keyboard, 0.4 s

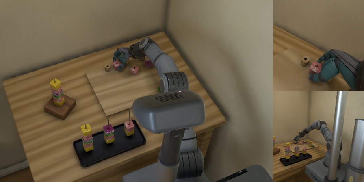R -62 1332 1195, -39 90 -21, -46 0 89, 25, tips 12 13 104, 13 65 105, 6 37 62. Base. Camera 1368, 1 79 62, 100 -2 0

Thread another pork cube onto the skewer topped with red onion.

> x7 thumb 0 5 0 index 0 -4 0
